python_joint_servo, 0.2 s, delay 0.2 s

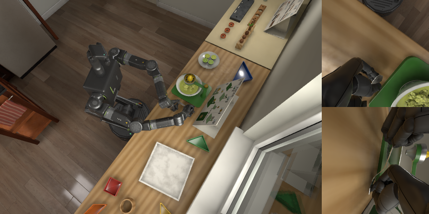R joints 74 12 -52 42 95 -56 -119, 725 -37 15, 72 25 -65, -35 93 -4, 0, tips 21 44 80, 17 48 125, 6 43 75, -10 40 67, -22 39 60. L joints 96 -8 -94 54 67 -97 -69, 590 10 51, 58 69 -43, 28 33 90, 2, tips 15 -38 125, 24 -53 126, 6 -56 126, -10 -40 66, -21 -39 59. Torso joints 245. Base. Camera 707 -600 1387, -17 37 -92, 97 24 -8
right.servo_j([1.299, 0.206, -0.906, 0.741, 1.662, -0.974, -2.082])
right.gripper.move(0.000)
right.move_thumb(0.021, 0.044, 0.080)
right.move_index(0.017, 0.048, 0.125)
right.move_middle(0.006, 0.043, 0.075)
right.move_ring(-0.010, 0.040, 0.067)
right.move_little(-0.022, 0.039, 0.060)
left.servo_j([1.669, -0.137, -1.638, 0.948, 1.175, -1.700, -1.206])
left.gripper.move(0.002)
left.move_thumb(0.015, -0.038, 0.125)
left.move_index(0.024, -0.053, 0.126)
left.move_middle(0.006, -0.056, 0.126)
left.move_ring(-0.010, -0.040, 0.066)
left.move_little(-0.021, -0.039, 0.059)
torso.move(0.245)
base.move(0.000, 0.000, 0.000)

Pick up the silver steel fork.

right.servo_j([1.298, 0.203, -0.906, 0.734, 1.663, -0.975, -2.085])
right.move_index(0.016, 0.051, 0.125)
right.move_ring(-0.010, 0.040, 0.066)
left.servo_j([1.669, -0.137, -1.638, 0.946, 1.175, -1.699, -1.207])
left.gripper.move(0.000)
left.move_thumb(0.017, -0.057, 0.118)
left.move_index(0.022, -0.042, 0.122)
left.move_middle(0.005, -0.048, 0.122)
left.move_ring(-0.010, -0.041, 0.063)
left.move_little(-0.021, -0.039, 0.056)
